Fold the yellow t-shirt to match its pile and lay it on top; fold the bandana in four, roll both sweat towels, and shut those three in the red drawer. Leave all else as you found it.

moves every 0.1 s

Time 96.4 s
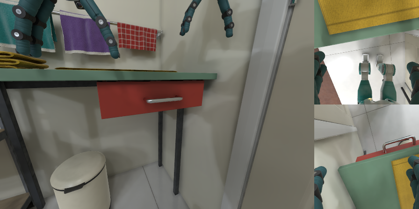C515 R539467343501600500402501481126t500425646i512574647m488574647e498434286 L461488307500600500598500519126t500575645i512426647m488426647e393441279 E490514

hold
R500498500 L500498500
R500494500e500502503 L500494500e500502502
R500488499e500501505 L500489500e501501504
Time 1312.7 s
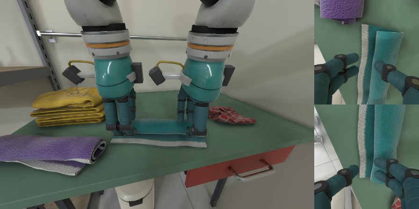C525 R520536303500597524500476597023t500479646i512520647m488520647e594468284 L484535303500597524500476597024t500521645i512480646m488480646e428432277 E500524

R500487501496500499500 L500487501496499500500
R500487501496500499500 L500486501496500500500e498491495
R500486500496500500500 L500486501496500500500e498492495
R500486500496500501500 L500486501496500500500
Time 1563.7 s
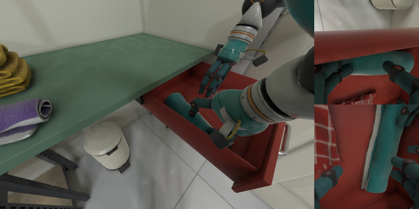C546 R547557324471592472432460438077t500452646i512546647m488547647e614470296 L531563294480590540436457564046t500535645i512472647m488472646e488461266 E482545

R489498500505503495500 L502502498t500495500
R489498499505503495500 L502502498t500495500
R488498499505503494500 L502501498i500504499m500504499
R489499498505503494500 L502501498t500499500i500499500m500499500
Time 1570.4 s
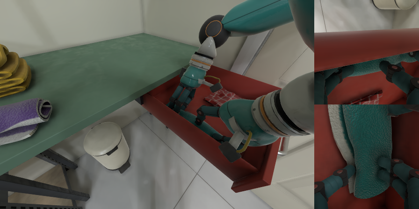C545 R522571315471591471435460436036t500473646i512526647m488526647e598482302 L535565291480590540436458564040t500529645i512472646m488472646e489466265 E482545

R499501498500499500500
R500501500
Rt500499500
hold
R499501501
R498501502
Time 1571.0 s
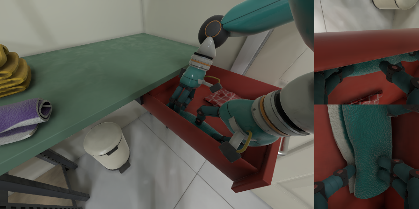C545 R522571314472592471435460435036t500473645i512526647m488526647e598483303 L535565291480590540436458564040t500529645i512472646m488472647e489466265 E482545

R497501503t500498500
R496501504
R496501504
R497500503
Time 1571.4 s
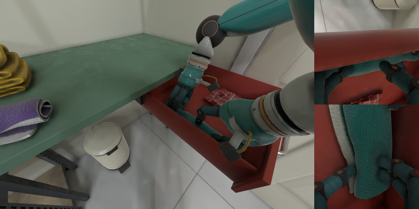C545 R521572316472592471435460435036t500473645i512526647m488526647e596483303 L535565291480590540436458564040t500529645i512472646m488472647e489466265 E482545

Ri500499500
R499501501t500498501 Lm500501500
Rm500499499 Lm500500499
Lm500500499
R500500501 Lm500499500
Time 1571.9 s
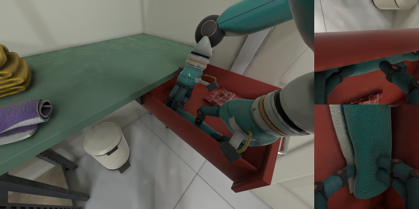C545 R520571316472592471435460435036t500473645i512526647m488526646e596483303 L535565291480590540436458564040t500529645i512472646m488473646e489466265 E482545

R501498501
R502495501m500500501 Lm500499501
R502494501
R502493501t500501500
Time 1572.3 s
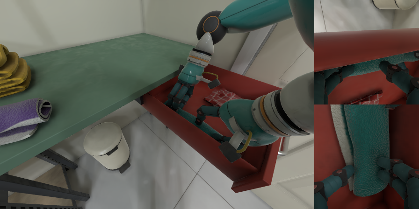C546 R521569316472592471435460435037t500471646i512526647m488526647e597482303 L535565291480590540436458564040t500529645i512472646m488472647e489466265 E482545

R502493501
R503493502
R503493502501500499500
R503493501
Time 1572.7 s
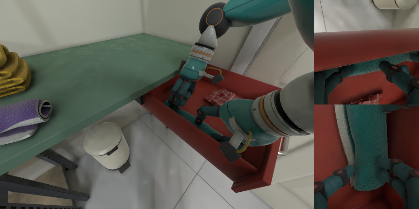C546 R522566317472592472435461435036t500472646i512526647m488526647e598480303 L535565291480590540436457564040t500529645i512472646m488472647e489466265 E482545

R503494500
R503494501e502492501
R503494502501500499500e502491501
R503494501
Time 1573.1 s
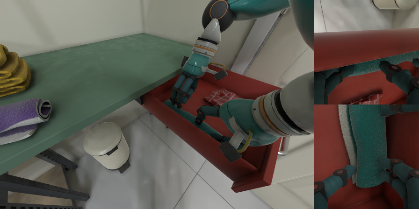C546 R524563318473593473435462435036t500472646i512526647m488526647e599477303 L535565291480590540436458564040t500529645i512472646m488472647e489466265 E482545

R503493501
R503493501
hold
R501499500
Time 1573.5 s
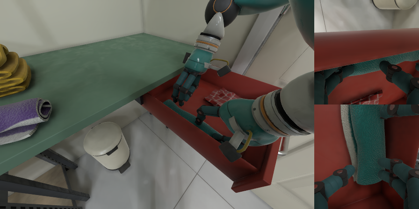C546 R525561318473593473435462435036t500472646i512526647m488526647e600475303 L535565291480590540436458564040t500529645i512472646m488472647e489466265 E482545

hold
Lm500499500
L500500500
L500497500
L500495500
L500494500
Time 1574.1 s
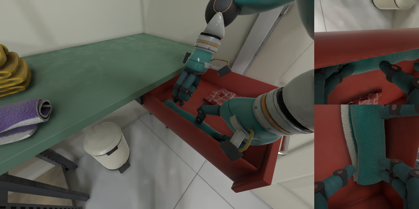C546 R525561318473593473435462435036t500472646i512526647m488526647e600475303 L535564291480590540436457564040t500529645i512472646m488472647e489465266 E482545

L500493500
L500493500m500501500
L500493500
L500493500
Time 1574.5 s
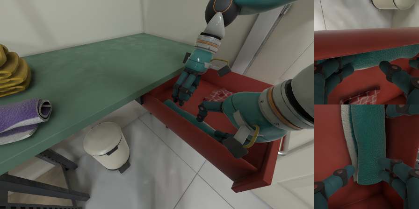C546 R525561318473593473435462435036t500472646i512526647m488526647e600475303 L535561291480590540436457564040t500529645i512472646m488472647e488463266 E482545

L500494500
L500494500
L500493500
L499493500
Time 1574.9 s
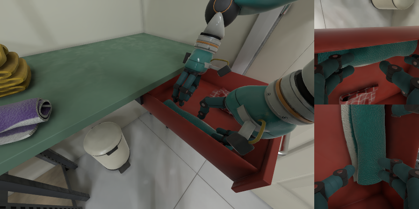C546 R525561318473593473435462435036t500472646i512526647m488526647e600475303 L535558291480590540436458564040t500529645i512472646m488472647e487461266 E482545

L499494500
L500493500
L500493500
L500493499
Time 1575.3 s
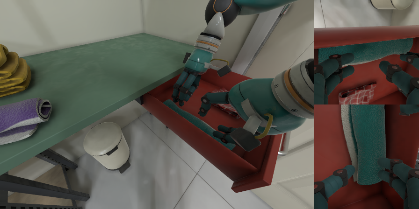C546 R525561318473593473435462435036t500472646i512526647m488526647e600475303 L535555291480590540436457564040t500529645i512472646m488472647e486459267 E482545

L499494499
L499494500
L499493500
L500493500
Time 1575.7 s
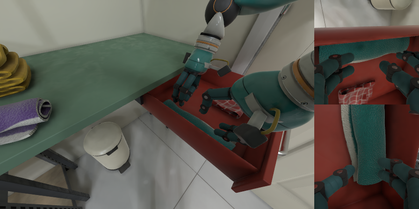C546 R525561318473593473435462435036t500472646i512526647m488526647e600475303 L534552290480590540436458564040t500529645i512472646m488472647e485457267 E482545

L500493500
L499494499
L499494499
hold
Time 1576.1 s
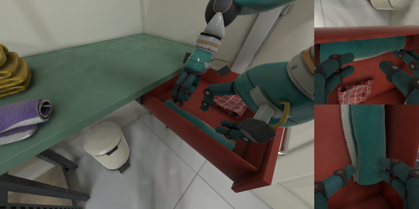C546 R525561318473593473435462435036t500472646i512526647m488526647e600475303 L534549290480590540436457564040t500529645i512472646m488472647e484455267 E482545

hold
hold
R502488498t500493500i500508500m500508500 L499493500e499492500
R505475496t500484500i500517500m500516500 L496485500e495486500
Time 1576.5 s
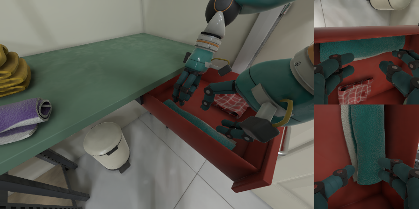C546 R525559317473592473435462435039t500471646i512527647m488527647e601474303 L534548290480590540436458564040t500529645i512472646m488472647e484453267 E482545

R505469497501500499500t500477500i500523500m500523500 L493482499e491485501
R504470498i500518500m500518500 L491483499e489486502
R503472499t500490499m500511499 L489484499e488486502
R503471501499501500500 L488483500499500500500e486485502
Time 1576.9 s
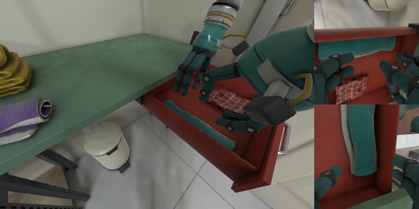C546 R527546317474593474434463434083t500449646i512549647m488549647e605467301 L530540289480590540436458564040t500529645i512472646m488472647e480447268 E482545

R502474502500506499500 L488484501495499498500
R501479502501512498500 L488487501491499496500
R500480504501515498500 L486488502490499495500
R499481505501516498500 L484488502490499495500
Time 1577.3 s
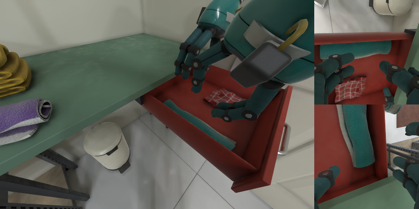C546 R527536318472594479424465445086t500448645i512550647m488551647e608460299 L525534289485594530433468567040t500529645i512472646m488472647e469443270 E482545

R499481506501516497500 L482488502489500494500
R498481507501516497500 L480489503489500494500
R497481508501516498500 L477488503489499495500
R497480509502516498500 L476488503489499495500
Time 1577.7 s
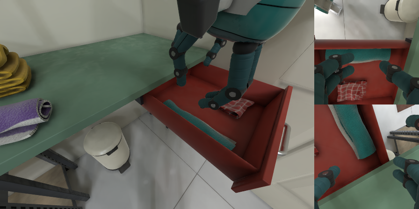C546 R526527321471595488412469465086t500448645i512550647m488551647e609456298 L516529290493599514431486571040t500529645i512472646m488472647e452443271 E482545

R497480510502516497500 L475488503489499495500
R496482511501515497500e495487501 L476489503490499495500e469500497
R497489507500510499500 L485494502494500497500e482499497
L495498501
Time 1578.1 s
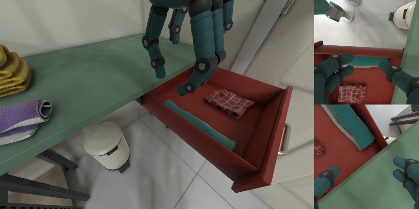C546 R525520325473596495405472483086t500448645i512550647m488551647e608451298 L507525290501600500430500571040t500529645i512472646m488472647e440444270 E482545

R501500500500500500500
hold
B500500501
B500502510
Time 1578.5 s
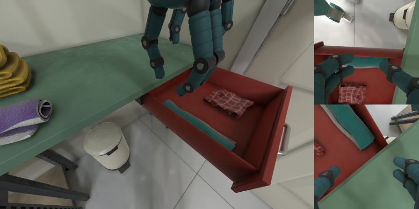C546 R525520325473596495405472483086t500448645i512550647m488551647e608451298 L507525290500600500430500571040t500529645i512472646m488472647e439444270 E482545

B499506526
B499510543
B499513555
B499514562
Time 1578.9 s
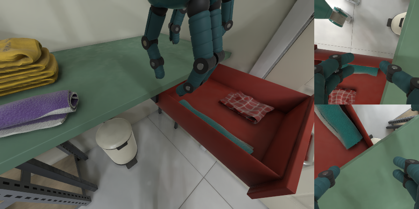C546 R525520325473596495405472483086t500448645i512550647m488551647e608451298 L507525290500600500430500571040t500529645i512472646m488472647e439444270 E482545

B499514563
B499512558
B499510546
B499507530
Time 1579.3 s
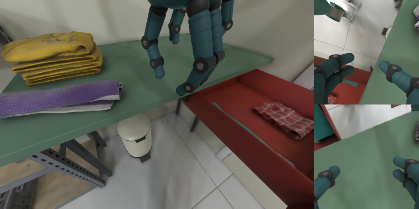C546 R525520325473596495405472483086t500448645i512550647m488551647e608451298 L507525290500600500430500571040t500529645i512472646m488472647e440444270 E482545

B499503513
hold
R502500500
hold
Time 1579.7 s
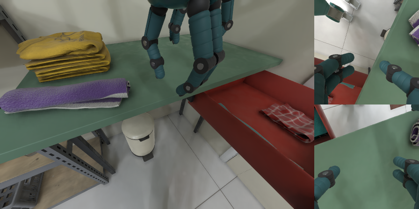C546 R525520325473596495405472483086t500448645i512550647m488551647e608451298 L507525290500600500430500571040t500529645i512472646m488472647e439444270 E482545

hold
hold
hold
hold
E503499
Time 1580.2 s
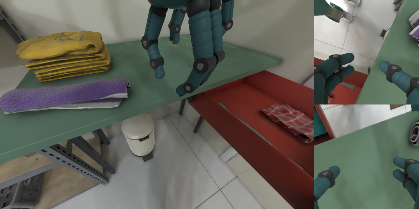C546 R525520325473596495405472483086t500448645i512550647m488551647e608451298 L507525290500600500430500571040t500529645i512472646m488472647e439444270 E482545

E519493
E548482
E576471
E590465
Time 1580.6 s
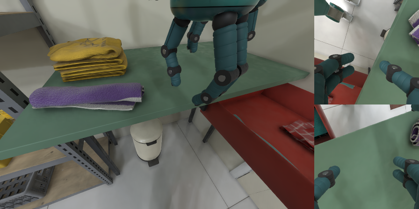C542 R540521320472596500404472499086t500448645i512550647m488551647e618452280 L517526288500600500442500581040t500529645i512472646m488472647e447445279 E491541

E582469
E554479
hold
hold
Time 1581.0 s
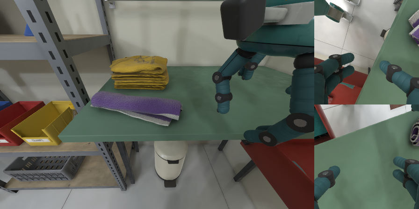C536 R564523305473596507407472525086t500448645i512550647m488551647e627454245 L533528281500600500467500594040t500529645i512472646m488472647e463447292 E507535

hold
hold
hold
hold
R496498501499507498500 L492497506
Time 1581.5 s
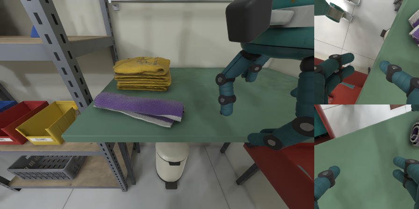C535 R564524305474596508408473528086t500448645i512550647m488551647e627454244 L533528281500600500468500595040t500529645i512472646m488472647e463447292 E508535

R492497503498514497500 L483494512499501500500
R489496504497516496500 L479494514
R488497504497516496500 L478495513499501499500
R487497504498516496500 L477494511499502500500
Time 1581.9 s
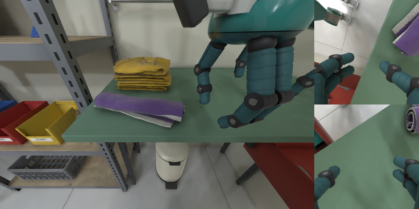C535 R560522306481598509416479550086t500448645i512550647m488551647e624453249 L524526286501600498469502595040t500529645i512472646m488472647e454447294 E508535

R486497503497516496500 L477494511499502500500
R484497504497516496500 L476495510499501500500e475495501
R483499504498516496500 L475496509498501500500e475495500
R482499504498516495500 L474496508
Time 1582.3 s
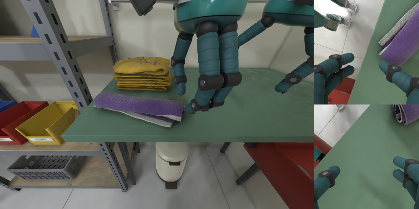C535 R553521308490599509430487570086t500448645i512550647m488551647e617451256 L513523290501600496471504596040t500529645i512472646m488472647e442445295 E508535

R482499505497516496500 L473497508499501500500
R480499505496516497500e477495519 L472498508
R478500505496516497500e475495519 L471499507499499500500
R475500505496516497500e473498520 L468499505
